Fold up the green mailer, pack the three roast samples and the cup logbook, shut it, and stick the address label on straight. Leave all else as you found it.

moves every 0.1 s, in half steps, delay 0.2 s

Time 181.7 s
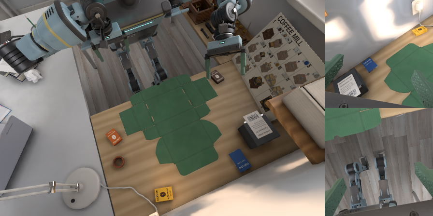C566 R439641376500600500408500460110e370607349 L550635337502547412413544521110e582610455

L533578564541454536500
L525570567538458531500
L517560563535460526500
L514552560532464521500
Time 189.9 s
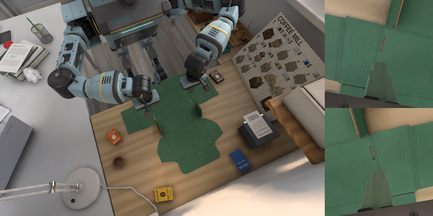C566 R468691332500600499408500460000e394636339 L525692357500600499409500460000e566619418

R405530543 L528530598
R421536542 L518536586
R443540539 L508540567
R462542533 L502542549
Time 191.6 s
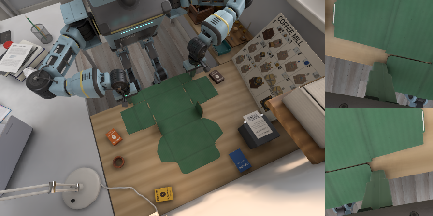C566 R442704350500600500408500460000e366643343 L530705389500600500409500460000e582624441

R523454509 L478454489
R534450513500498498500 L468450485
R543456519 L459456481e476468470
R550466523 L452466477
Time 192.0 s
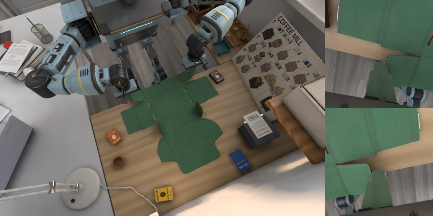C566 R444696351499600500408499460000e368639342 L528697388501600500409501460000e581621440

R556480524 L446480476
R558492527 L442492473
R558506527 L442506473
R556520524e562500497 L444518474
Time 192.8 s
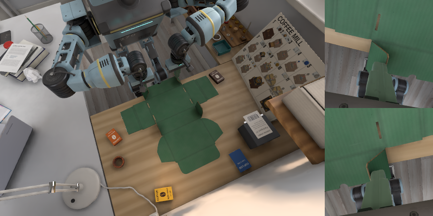C566 R466691360500600500409500459000e392635339 L506690378500600499409499460000e567615422

R500542500 L498544500
R500540500 L500540500
R500528500 L502526500
hold
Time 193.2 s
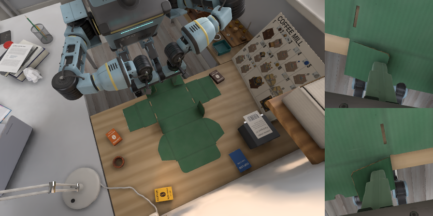C566 R469700362500600500409500459000e395641339 L503700377500600499409500460000e565619417

hold
hold
hold
R506468501500504502500 L516474501502502498500
R513436499500506502500e512462501 L531444499502506498500
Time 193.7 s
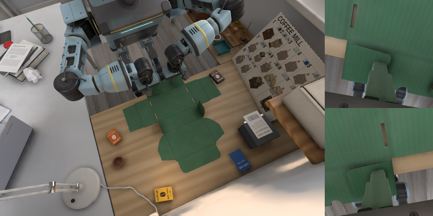C566 R469703362501600500409501459000e395643339 L503703377500600499408499460000e565621417

R518434473500504500500e508458502 L544436475498506500500e516472530
R515454442500502500500 L555452453e512484521
R498474416 L570474441500502500500e511498515
R475494407 L587494449e519512518
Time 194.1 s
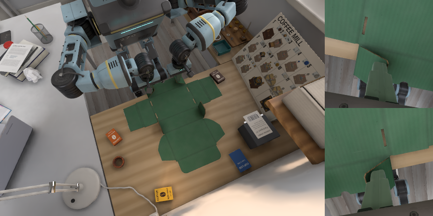C566 R472692358500600500408500462000e397637339 L510692373500600499407500463000e567617421

R442506416 L604506473e533520536
R413514430 L616512501e544520554
R399518437 L619518516e544522561
R397518439 L621518516e541522564
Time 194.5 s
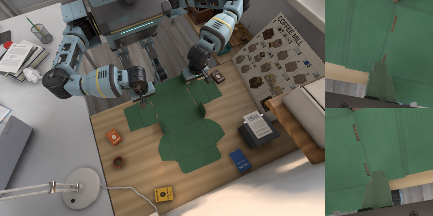C566 R463691340500600500407500462000e389636339 L530692365500600500407500463000e572619426

R400522440 L617522517e533522556
R407528445 L607528517e526522549
R429538460 L575538512e516522528
R454544474 L545546508
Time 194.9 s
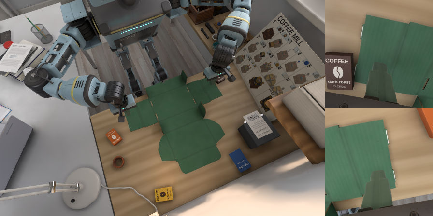C566 R442696327500600500407500462000e368639342 L556696369499600500407499463000e581624439

R476544487 L522544503
R491532494 L508530500
R498518498 L500516500
hold
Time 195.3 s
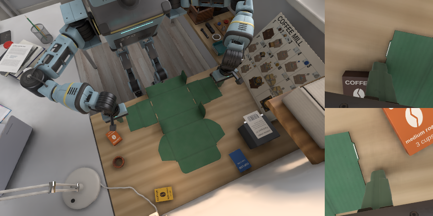C566 R433704322500600500408500462000e359643345 L565705370500600500407500463000e583629443

hold
R503488503500502500500 L500488500
R505474503500504500500 L500476498500500500500
R507484504 L508480493
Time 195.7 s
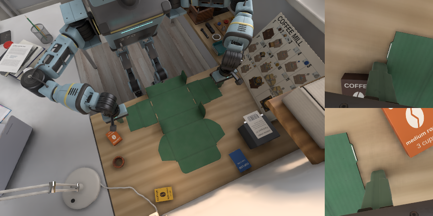C566 R433705322500600500407500462000e359643345 L565705370500600500407500463000e583629443

R505508503500502500500 L512496492500502500500
R504524501 L510510494
R502524500 L505516497500502500500
R500516502 L500520498
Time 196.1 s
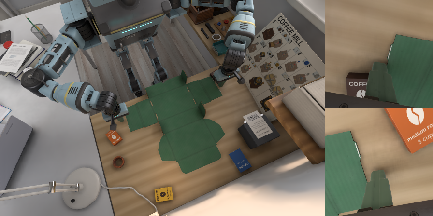C566 R434704323500600500407500464000e360643345 L567703369500600500407500464000e583629443

R500512502 L500520500
L500514498
hold
hold
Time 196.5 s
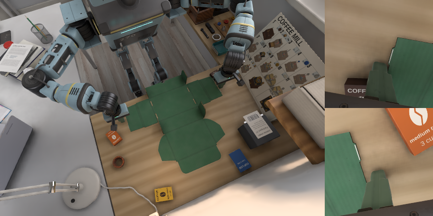C566 R434705323500600499407500464000e360644345 L567706369500600500406500465000e583630442

R505506503 L500504498
R511500506 L497500497e500494500
R520500511 L489498494e495492495
R523498509 L481496492e495492493
R515490505 L485490495
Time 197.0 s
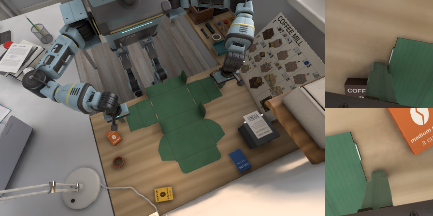C566 R435705323500600500407500464000e361644344 L567706369500600500406500465000e583630442

R513480505 L489480496
R517464508 L483466494
R522452511e511476496 L475454493
R534446513e524472493 L464446488
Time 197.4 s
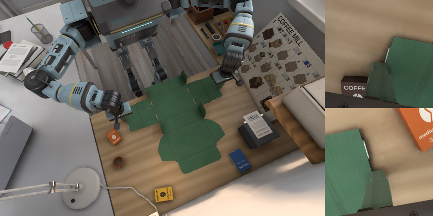C566 R437703324498600500407498465000e363643343 L565704368501600500407501464000e582628441

R545450518e533478491 L452450484
R557458522e539480490 L441460479
R564472524 L437474478
R568486527 L433488477
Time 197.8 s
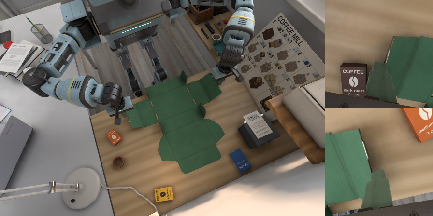C566 R442692326498600499407498465000e367638342 L560692366501600500407501464000e581624439

R566500526 L433502477e474490458
R564516524 L433516477e474496458
R560528523 L437528478e474502458
R553540520 L447540480
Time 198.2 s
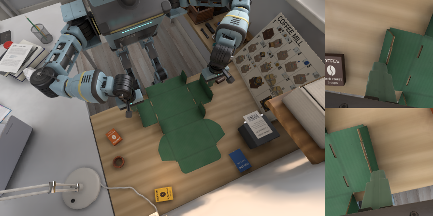C566 R455687331499600500407499464000e379635340 L547688361501600499407500464000e576620432

R544546516 L457544482
R525530509 L475530491
R509510504
hold
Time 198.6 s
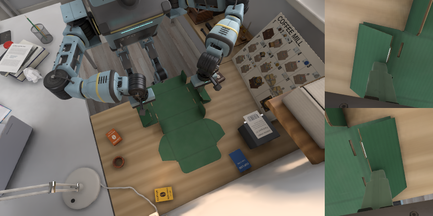C566 R467695336500600500407500464000e390639339 L536695357500600500407500464000e571622423

L500502500
hold
hold
L500500500
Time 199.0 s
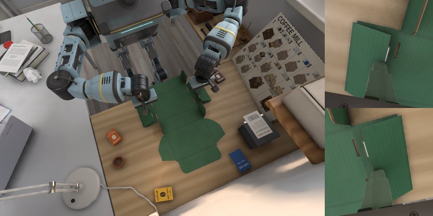C566 R468696336500600500407500464000e391639339 L534697356500600499406500465000e571623423

R495490497 L505490503
R484466490 L516466512
R470446485500498498540e471472502 L527446524500498502540
R461444483501498494540e452472504 L531442535497498505540
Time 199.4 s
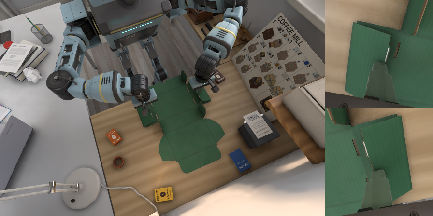C566 R467695336500600500407500464000e390639339 L535696357500600500406500465000e571623423

R453458482505500487540e435490506 L538458541495500513540
R440482475512500474500e397514515 L555482538490500527527
R440502475513500468500 L557500529487500532500
R466504485508500481500 L534506513
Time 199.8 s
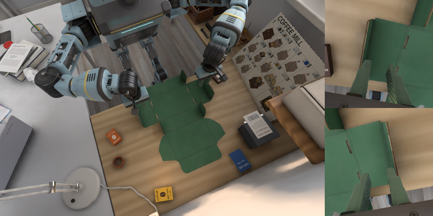C566 R460684332505600501407505464035e380635340 L542685363495600497407495464033e577620434

L510502502
hold
R500502500500500500500 L500502500500500500500
L500500500
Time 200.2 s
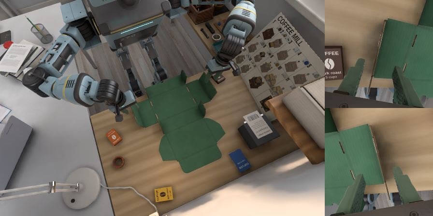C566 R452685329519598507409521464046e366638343 L549685367481598492409479465046e584625445

hold
R502512500500500498500 L498512502500500502500
R503544503504498491500 L493542505498498510500e508518512
R505570503507498487470 L489568506497498512470e509528508
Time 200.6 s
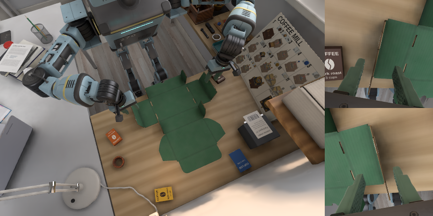C566 R452685329519598507409521464046e366638343 L549685367481598492409479465046e584625445

R511574504 L485576501498498508500e507532497
R513560505501500496464 L486562497498500502462e499522494
R509534504 L492532498e499512494
L496506499500500500500
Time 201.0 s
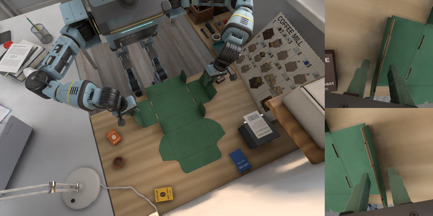C566 R453697330526596511411528464022e364645343 L547697368475596490411473464024e585630446

L500502500
R502496500497500503500 L498496500500500498500
R507480504496500511500 L493480496504500491500
R515462507492500519500 L485462493508500481500
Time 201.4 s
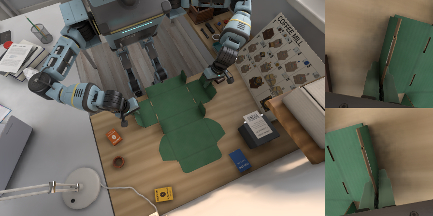C566 R454701330526596511411529464003e365647343 L546701368475596489411473464003e585631445

R526448512489500524500 L472448488509500475500
R539444517488500528500 L460446485512500474500
R553446522488500528500 L449450481512500474500e451444434
R560456527488500526500 L441460477512500474500
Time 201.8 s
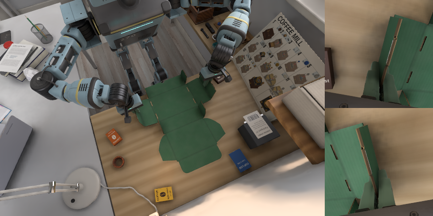C566 R456694331511599505408512463003e373641341 L544695367490599495408489463003e581625439

R565470528490500527500 L434470474512502474500
R552484524491500521527 L445484478511502480527
R519500508e530488504 L481500492503500495500
R485492495 L515494507
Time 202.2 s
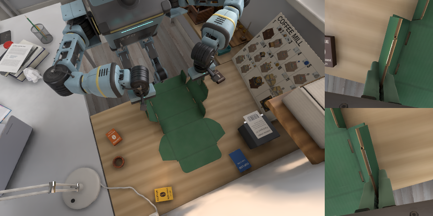C566 R466683335487599495408486463003e396631340 L534683363514599505408515463003e568614424

R467446491501500494500 L530452513e519480535
R465424509504500493496e452456504 L529428500497500505496e510474529
R469448547507500485500e444468504 L527444469496500511500e502490509
R479488579505500478500 L526476438495502515500e493510484
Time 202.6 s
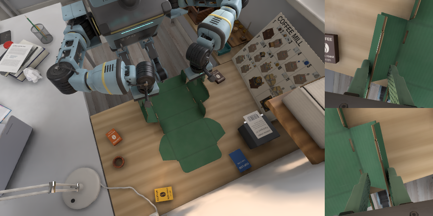C566 R465678335484598493409482463030e397627340 L535679363517598507409518463030e567611424

R491518588497500477500 L520498414494502519500e483524464
R502538584487498477500 L514514407494500517500e472534449
R517556571472498478500 L506530413499498514500e459538436
R522554552469500483500 L496542421504500509500
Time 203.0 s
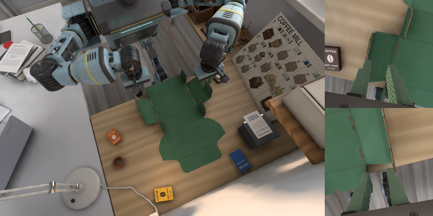C566 R461673349498600494407496463026e386624341 L540672351506600503407506463026e566612422

R514530528481500492500 L493548429507500506500
R505508507495500497500 L490544441507500504500
L493528466506500501500
L496510489
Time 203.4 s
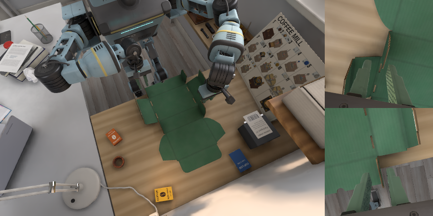C566 R464683361510597476407500462026e389626340 L540680334497600505407500463026e555622408

hold
hold
R501518496 L500516500
R504534493 L500534502
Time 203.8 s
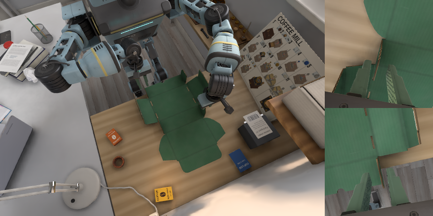C566 R464683361510597476407500462026e389626340 L539683330497600508407500463026e549626402

R506540491500502502500 L502542502
R506534491500502500474 L502536502500500500474
R503522495 L500522502
R498508498500500500500
